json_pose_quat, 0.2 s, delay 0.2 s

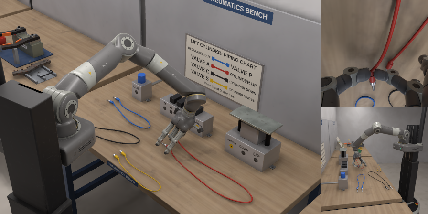R 602 -182 38, -6 32 -94, -99 11 11, 5, tips 0 -20 159, 30 100 174, 0 8 162, -30 95 176. Base. Camera -958 -1121 1401, 70 46 -54, 55 -84 0
{"arm": {"position": [0.602, -0.182, 0.038], "rotation": [0.083, -0.650, 0.742, 0.144], "gripper": 0.005, "thumb": [0.000, -0.020, 0.159], "index": [0.030, 0.100, 0.174], "middle": [0.000, 0.008, 0.162], "ring": [-0.030, 0.095, 0.176]}, "base": [0.000, 0.000, 0.000]}

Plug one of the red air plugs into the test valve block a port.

{"arm": {"position": [0.614, -0.147, 0.080], "rotation": [0.093, -0.543, 0.826, 0.121], "gripper": 0.000, "thumb": [0.000, -0.006, 0.151], "index": [0.030, 0.096, 0.176], "middle": [0.000, -0.013, 0.148], "ring": [-0.030, 0.094, 0.177]}}
